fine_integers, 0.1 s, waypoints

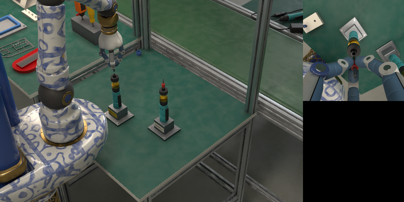R 358 131 1018, 1 0 -100, 47 -88 0, 6, tips 0 -9 146, 10 6 146, -11 6 146. Base. Camera -393 -1131 2097, 45 61 -66, 79 -61 -3
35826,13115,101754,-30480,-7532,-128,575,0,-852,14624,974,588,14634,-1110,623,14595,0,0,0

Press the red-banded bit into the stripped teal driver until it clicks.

35683,13161,100662,-30434,-7533,-83,0,0,493,13858,-812,-337,13533,580,-308,13514,-15,13,0
